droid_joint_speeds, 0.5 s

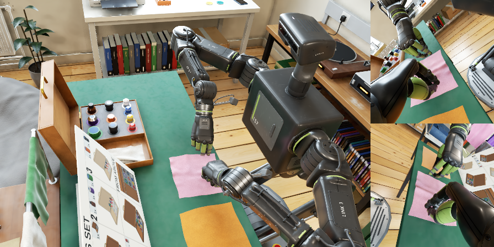R joints 103 47 -100 141 76 -45 33, 288 -28 818, -2 8 -100, 34 94 7, 0, tips 15 44 122, 25 51 126, 4 49 125, -10 41 60, -21 40 54. L joints 99 65 -98 134 113 -48 -30, 302 110 818, 0 -10 -99, 1 99 -10, 0, tips 15 -44 122, 25 -51 126, 4 -49 125, -10 -42 60, -22 -41 54. Torso joints 235. Base. Camera 633 610 1635, -27 -67 -69, -95 30 8

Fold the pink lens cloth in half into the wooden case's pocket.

[-0.01, -0.02, 0.00, -0.07, 0.04, 0.01, -0.06, 1.00, 0.000, 0.000, 0.000, 0.000, 0.000, 0.000, 0.000, 0.000, 0.000, 0.000, 0.000, 0.000, 0.000, 0.000, 0.000, -0.02, -0.01, 0.02, -0.07, 0.04, -0.03, -0.06, 1.00, 0.000, 0.000, 0.000, 0.000, 0.000, 0.000, 0.000, 0.000, 0.000, 0.000, 0.000, 0.000, 0.000, 0.000, 0.000, 0.000, -0.016, -0.003, 0.000]
